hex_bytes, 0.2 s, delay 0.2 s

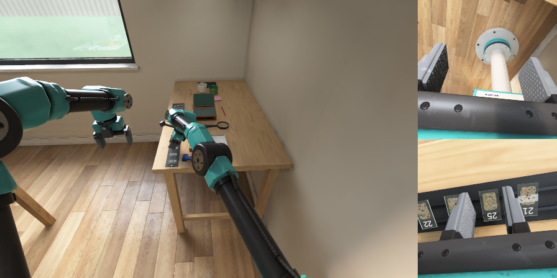R -208 652 771, -50 87 -3, -6 0 100, 37. L -372 452 548, 0 100 0, 98 0 19, 94. Camera 693, 0 62 78, 100 0 0

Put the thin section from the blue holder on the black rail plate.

83E78F61B80080080099F800800800800800800000
